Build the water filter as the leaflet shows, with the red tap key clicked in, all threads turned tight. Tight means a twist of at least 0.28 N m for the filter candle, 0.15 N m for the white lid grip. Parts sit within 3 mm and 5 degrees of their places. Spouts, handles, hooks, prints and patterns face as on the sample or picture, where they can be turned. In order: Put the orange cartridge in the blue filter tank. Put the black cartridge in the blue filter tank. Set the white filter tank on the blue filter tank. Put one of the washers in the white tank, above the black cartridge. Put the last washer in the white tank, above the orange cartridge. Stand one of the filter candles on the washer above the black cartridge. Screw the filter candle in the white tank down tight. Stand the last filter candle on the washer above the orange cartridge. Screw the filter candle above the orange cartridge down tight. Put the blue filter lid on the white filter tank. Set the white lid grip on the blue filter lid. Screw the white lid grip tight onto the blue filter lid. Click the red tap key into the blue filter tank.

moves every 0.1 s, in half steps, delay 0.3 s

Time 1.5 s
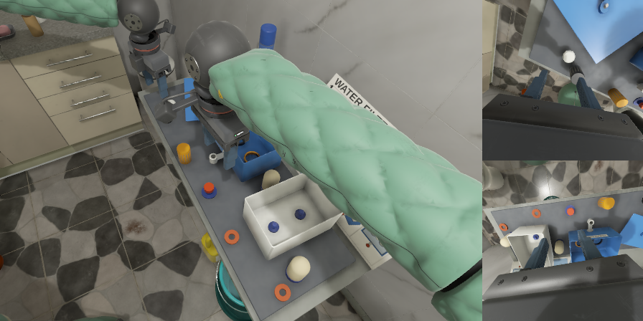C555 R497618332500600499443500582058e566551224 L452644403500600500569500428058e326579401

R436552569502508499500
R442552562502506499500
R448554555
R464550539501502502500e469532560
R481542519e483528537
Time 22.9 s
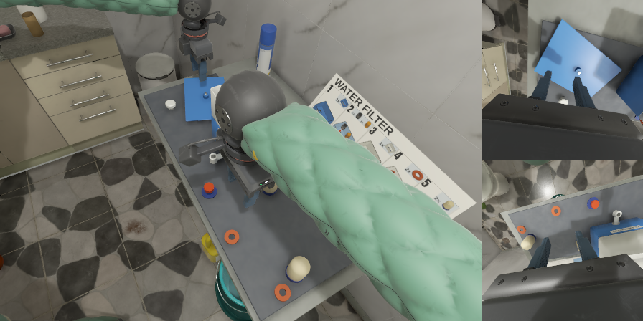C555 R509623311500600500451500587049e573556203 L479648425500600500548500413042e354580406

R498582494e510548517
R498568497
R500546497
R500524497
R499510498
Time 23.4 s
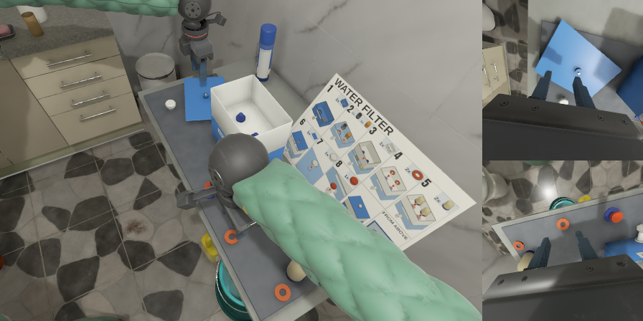C555 R507646306500600500451500587049e576567203 L479648425500600500548500412042e354580406

hold
hold
R500498497
hold
hold
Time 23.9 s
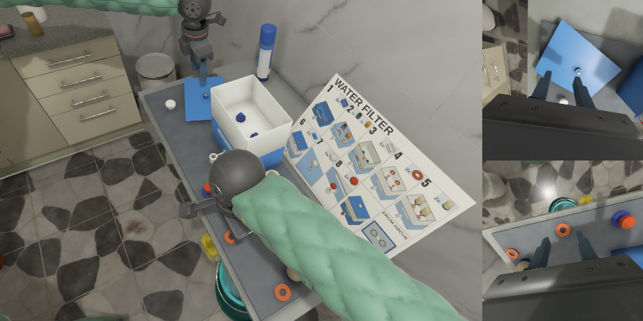C555 R507653306500600500451500587049e576571204 L479648425500600500548500412042e354580406

hold
R499506498
R499516498
R500530497
R500538497502500499500
R499538498e502524513
R499530498e501516512
R499518498
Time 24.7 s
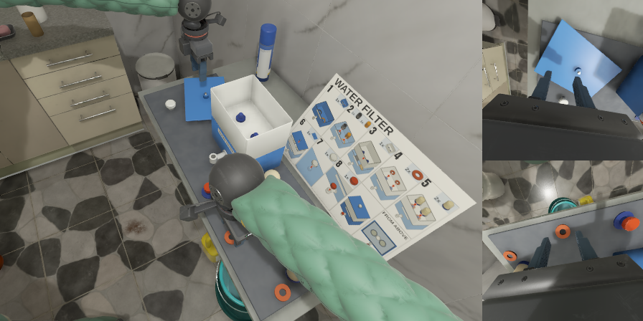C555 R507657306500600500451500587049e577573205 L479648425500600500548500412042e354580406

R500508497
hold
hold
R499498498500500500460
R499498498500500500460
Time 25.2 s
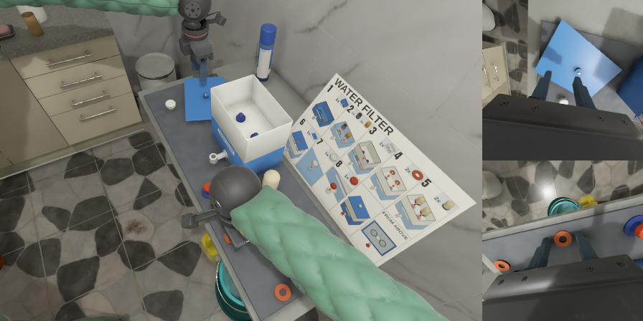C555 R507664306500600500451500587049e577576206 L479648425500600500548500412042e354580406

R499498498500500500460
R500498497500500500468
hold
hold
R500486497
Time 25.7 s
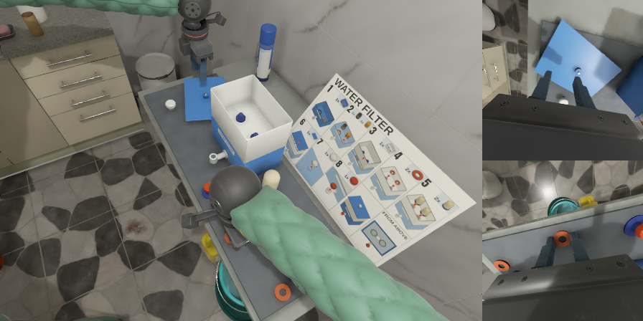C555 R507664306500600500451500587031e577576206 L479648425500600500548500412042e354580406

R499472498
R499450498
R499430498
R500408497e495460486
R500394497e492450486
R500388503e490448490
R501386509e487452499
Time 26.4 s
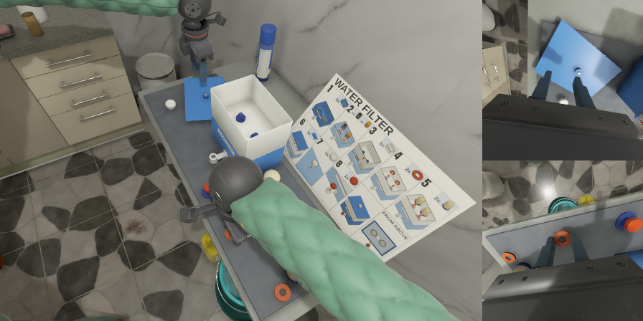C555 R507655306500600500451500587031e577572205 L479648425500600500548500412042e354580406

R500392524e485456513
R501402546e483462535
R502424570e479470560
R503444589
R504470601
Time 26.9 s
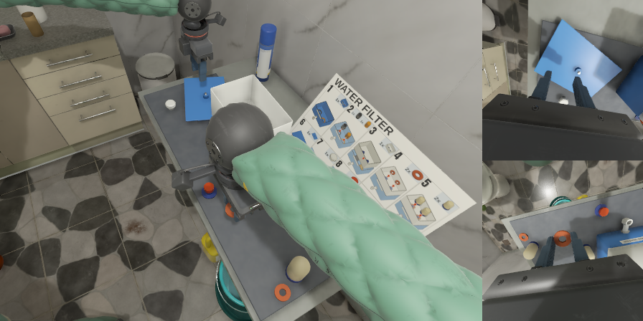C555 R507630307500600500451500587031e573557202 L479648425500600500548500413042e354580406

R503484606
R502494608e472508597
R503496609e468508598 L499494496
R504498611e463512599
R505500605e462518594
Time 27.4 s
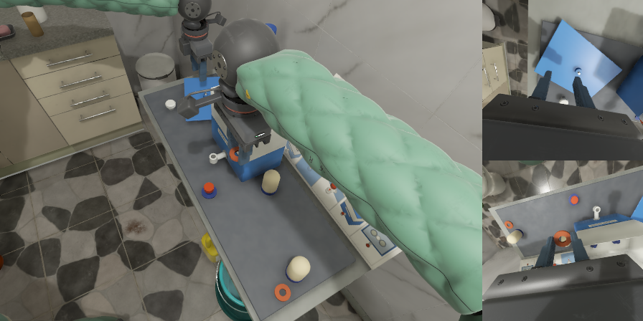C555 R508615332500600499451500587031e567552221 L479648426500600500548500413042e354580406

R505500608e459522597
R505504605e456524596
R504524586
R503544565
R503550538
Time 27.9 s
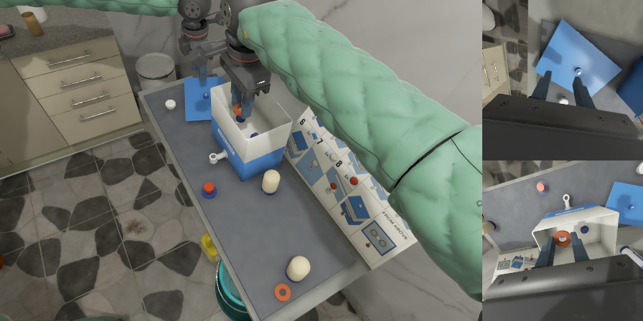C555 R509615361500600499451500587031e558553244 L479648425500600500548500413042e354580406

R502540513
R500524500
R500510497
hold
hold
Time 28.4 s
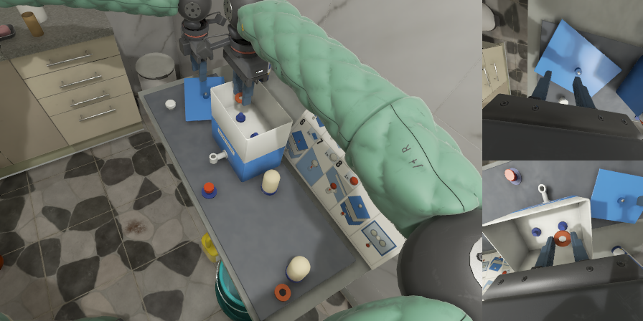C555 R510623376500600500451500587031e553560257 L479648425500600500548500412042e354579406

hold
hold
hold
R499508496
R500520497
R500536497
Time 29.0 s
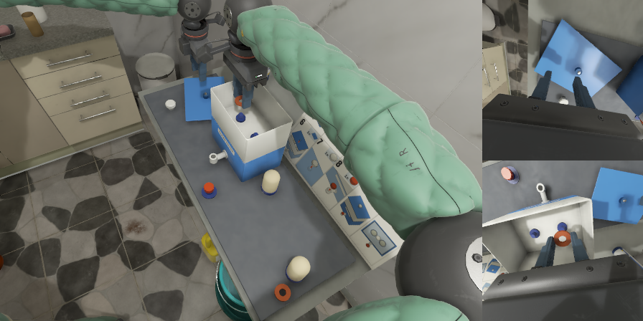C555 R510626377500600500451500587031e553561257 L479648425500600500548500413042e354579406

R500542497
R500536497e498526514
R500524497e497520512
R500518497e497520512
R499516498
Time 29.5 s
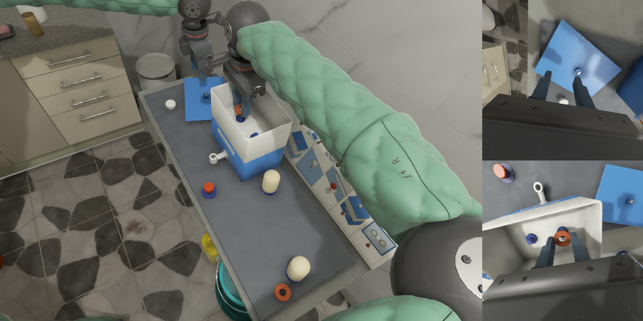C555 R510634377500600500451500587031e554564258 L479648425500600500548500412042e354579406

R499512498
R500506497
R500500497
hold
hold
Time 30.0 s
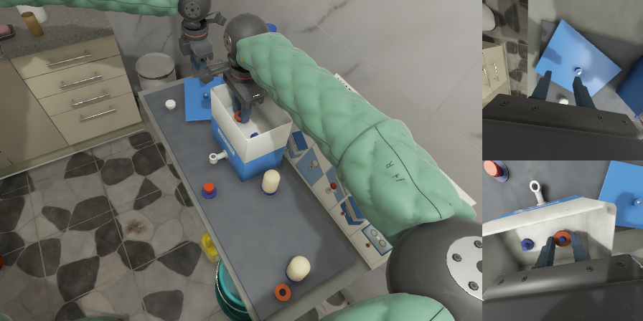C555 R510639377500600500451500587031e554566258 L479648425500600500548500412042e354579406

hold
R500498497500500500510
hold
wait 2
R500494497
R499486498
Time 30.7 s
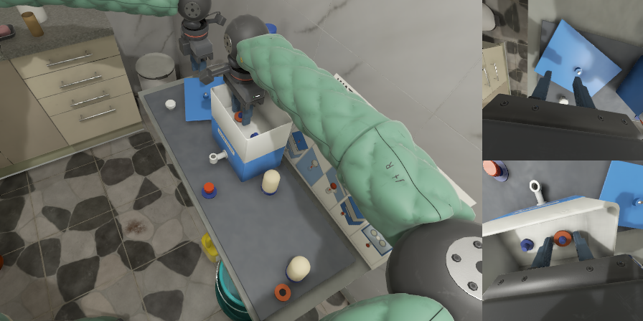C555 R510640377500600500451500587041e554567258 L479648425500600500548500412042e354580406

R499472498
R500448497
R499426496
R501404494
R502394489500500500508e488460497
R507398465e501460477
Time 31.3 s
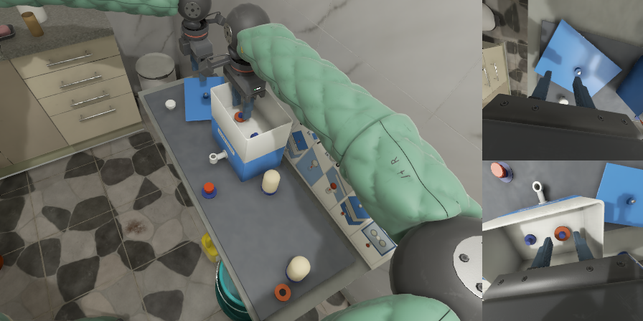C555 R510632377500600500451500587041e554565258 L479648425500600500548500412042e354580406

R514418438e515466457
R521456413e533484436
R526486397e543502424
R527506391e546512417
R526512390e545516413
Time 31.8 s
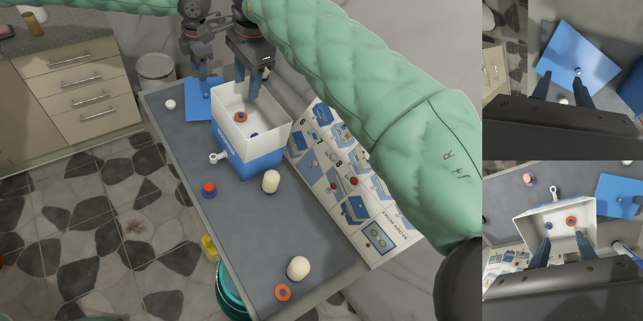C555 R512609368500600500451500587049e555552250 L479648425500600500548500412042e354579406

R525516388e542518412
R526514390e538518410
R527514391e534520411
R527514388e532522405
R526514390e526522407
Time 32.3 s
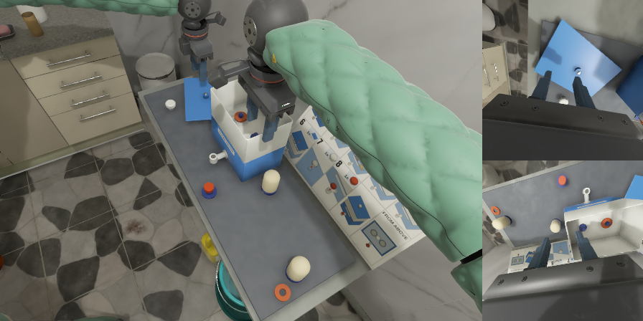C555 R519612340500600501451500587049e566552225 L479648425500600500548500413042e354580406

R526516390e522522402
R526516390
R525516392
R525526392
R525538398e509540404
